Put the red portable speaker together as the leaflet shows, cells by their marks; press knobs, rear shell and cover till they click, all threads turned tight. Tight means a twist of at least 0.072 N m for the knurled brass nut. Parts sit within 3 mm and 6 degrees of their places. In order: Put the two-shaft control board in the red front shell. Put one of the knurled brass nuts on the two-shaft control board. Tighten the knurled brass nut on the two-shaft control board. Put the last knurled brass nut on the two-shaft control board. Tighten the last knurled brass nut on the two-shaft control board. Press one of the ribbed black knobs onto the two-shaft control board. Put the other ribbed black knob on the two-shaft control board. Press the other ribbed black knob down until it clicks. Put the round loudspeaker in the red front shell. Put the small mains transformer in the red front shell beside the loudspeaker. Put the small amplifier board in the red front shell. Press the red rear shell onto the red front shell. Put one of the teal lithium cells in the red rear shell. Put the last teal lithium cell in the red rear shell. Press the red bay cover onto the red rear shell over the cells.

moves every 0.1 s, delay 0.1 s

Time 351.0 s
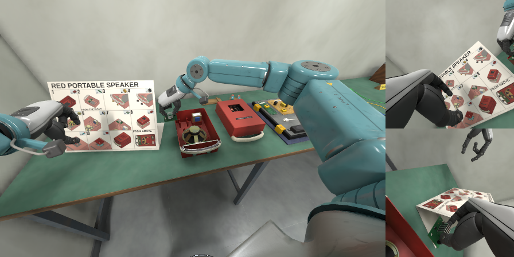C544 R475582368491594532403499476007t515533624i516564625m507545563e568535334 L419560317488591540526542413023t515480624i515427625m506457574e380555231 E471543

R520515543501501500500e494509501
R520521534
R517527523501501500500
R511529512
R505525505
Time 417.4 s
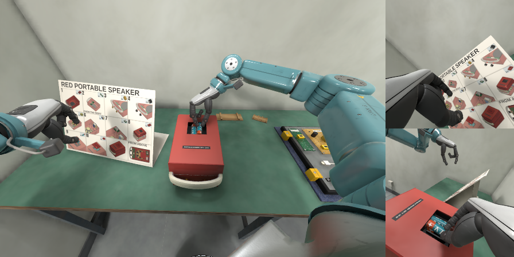C544 R505581349499592461400499502000t515537624i516556625m506543575e587541328 L419559317488591540526542413023t515480624i515427625m506457574e380554232 E471543

R501498496i500498500
R500497493
R500498490i500498500
R499499489
R499502491
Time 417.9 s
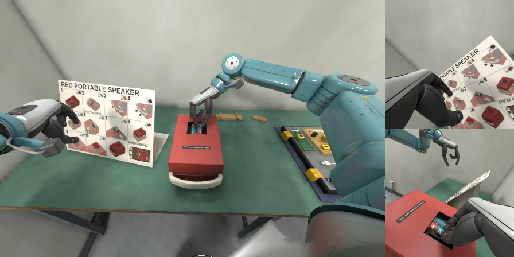C544 R505580346499592461400500502000t515538624i516555626m506543575e588540327 L419559317488591540526542413023t515480624i515427625m506457574e380554232 E471543

R500504495
R500506498
R501508499
R501509499
R502510499
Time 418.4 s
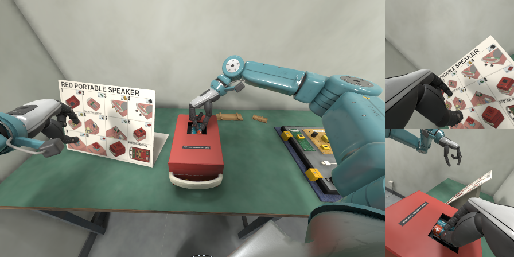C544 R505581344499592461400499502000t515538624i516555626m506543575e589541326 L420559317488591541526542413023t515480624i515427625m506457574e380554232 E471543

R501510500
R501510500i499500500
hold
Ri499501500
Rt499500500
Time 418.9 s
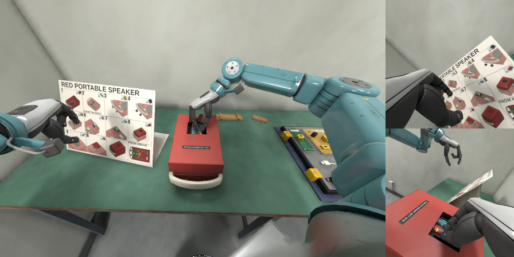C544 R505582344498592461400499502000t516537624i516555626m506543575e589541326 L419559317488591541526542413023t515480624i515427625m506457574e380554232 E471543

hold
Rt499497501i499505500
R501504500t499494501i499508500
R500501500500500500500t498493500i498509500
R500497500i498509501
R500492500t500498500
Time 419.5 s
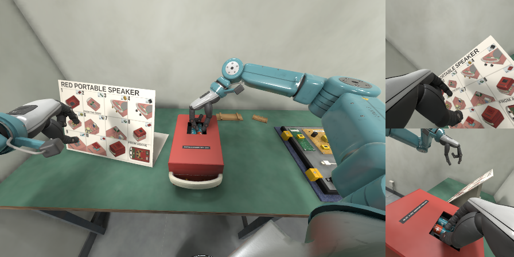C544 R505582344499592460400499502004t515533625i516559624m506543575e589541326 L419559317488591540526542413023t515480624i515427625m506457574e380554231 E471543

R499481500i498507501
R499471501500501500500t501500500i499503500
R500463501500504500500i500498500e501484499
R500460502500507500500t500501500i500496500
R500461504500512500500t500501500
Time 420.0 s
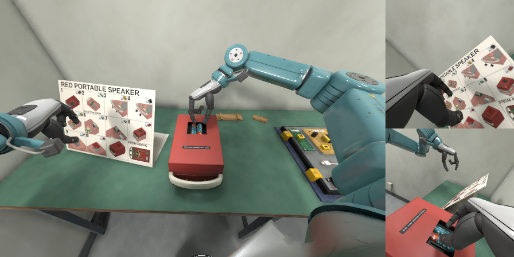C544 R505571344497592461400499505008t515531624i515565625m506543575e589537326 L420559317488591540526542413023t515480624i515427625m506457574e380554231 E471543

R500464506500516500500
R500466506500518500500i500499500
R500467506500519500500
R500469506500518501500
R500472506500516501500
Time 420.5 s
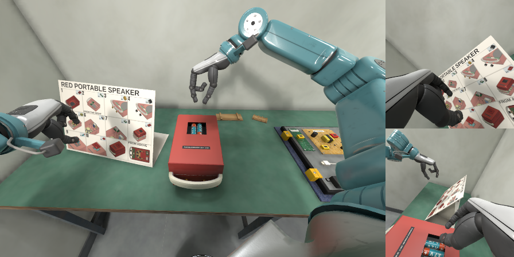C544 R504551347487592463405499533006t515532625i515562626m506543574e592531324 L419559317488591540526542413023t515480624i515427625m506457574e380554231 E471543

R500480504500512500500
R500488502500507500500
R499494501500503500500
Re501496499
R500500500
